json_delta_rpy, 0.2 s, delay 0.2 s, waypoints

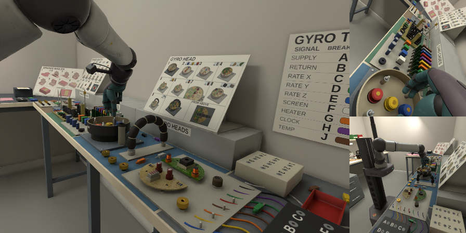R 553 111 917, 6 1 -100, 17 99 2, 37, tips 15 21 124, 23 73 126, 6 73 125, -10 40 66, -22 39 60. Base. Camera 165 -587 1081, 72 66 -21, 68 -73 7

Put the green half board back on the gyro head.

{"arm": {"position": {"x": 10.6, "y": -105.5, "z": 43.5}, "rotation": {"roll": 0.0, "pitch": 2.6, "yaw": -48.9}, "grip": 0.38, "thumb": {"thumb_x": 0.1, "thumb_y": -0.3, "thumb_z": 0.0}, "index": {"index_x": 0.0, "index_y": 0.2, "index_z": 0.0}, "middle": {"middle_x": 0.4, "middle_y": 0.0, "middle_z": -0.6}, "ring": {"ring_x": 0.0, "ring_y": 0.1, "ring_z": 0.1}, "little": {"little_x": 0.1, "little_y": 0.4, "little_z": -0.5}}, "base": {"forward": 0.4, "left": -0.7, "turn_left": 0.0}}
